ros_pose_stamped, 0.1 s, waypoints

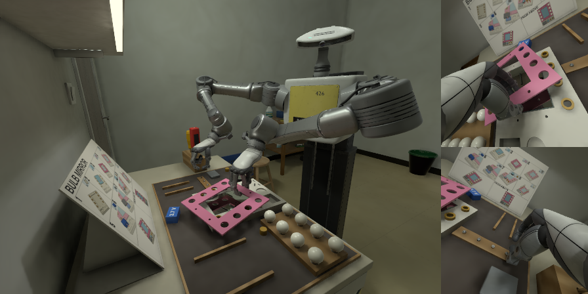R 548 -283 63, 22 10 -97, 95 -23 19, 2, tips 18 38 122, 19 64 124, 7 47 80, -11 44 71. L 550 -11 71, -5 0 -100, -100 -5 5, 28, tips 15 -28 134, 26 -72 135, 7 -72 136, -11 -46 60. Base. Camera 1000 444 426, -59 -75 -29, -77 63 -5
right_pose: {position: {x: 0.5485, y: -0.2827, z: 0.0627}, orientation: {x: 0.776, y: 0.619, z: 0.119, w: 0.030}}
right_gripper: {position: 0.0015}
right_thumb: {thumb_x: 0.0176, thumb_y: 0.0378, thumb_z: 0.1223}
right_index: {index_x: 0.0188, index_y: 0.0642, index_z: 0.1239}
right_middle: {middle_x: 0.0066, middle_y: 0.0469, middle_z: 0.0802}
right_ring: {ring_x: -0.0109, ring_y: 0.0437, ring_z: 0.0714}
left_pose: {position: {x: 0.5502, y: -0.0111, z: 0.0712}, orientation: {x: 0.723, y: -0.691, z: -0.019, w: 0.016}}
left_gripper: {position: 0.0283}
left_thumb: {thumb_x: 0.0149, thumb_y: -0.0279, thumb_z: 0.1336}
left_index: {index_x: 0.0260, index_y: -0.0723, index_z: 0.1354}
left_middle: {middle_x: 0.0070, middle_y: -0.0725, middle_z: 0.1359}
left_ring: {ring_x: -0.0108, ring_y: -0.0463, ring_z: 0.0600}
base: {forward: 0.0000, left: 0.0000, turn_left: 0.000}

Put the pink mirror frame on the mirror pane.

right_pose: {position: {x: 0.5485, y: -0.2823, z: 0.0630}, orientation: {x: 0.777, y: 0.618, z: 0.119, w: 0.031}}
right_gripper: {position: 0.0012}
right_thumb: {thumb_x: 0.0177, thumb_y: 0.0371, thumb_z: 0.1225}
right_index: {index_x: 0.0186, index_y: 0.0644, index_z: 0.1239}
right_middle: {middle_x: 0.0064, middle_y: 0.0469, middle_z: 0.0803}
right_ring: {ring_x: -0.0109, ring_y: 0.0437, ring_z: 0.0715}
left_pose: {position: {x: 0.5291, y: -0.0133, z: 0.0712}, orientation: {x: 0.656, y: -0.754, z: -0.018, w: 0.002}}
left_gripper: {position: 0.0134}
left_thumb: {thumb_x: 0.0169, thumb_y: -0.0549, thumb_z: 0.1255}
left_index: {index_x: 0.0239, index_y: -0.0583, index_z: 0.1314}
left_middle: {middle_x: 0.0060, middle_y: -0.0575, middle_z: 0.1299}
left_ring: {ring_x: -0.0107, ring_y: -0.0455, ring_z: 0.0606}
base: {forward: 0.0000, left: 0.0003, turn_left: 0.001}
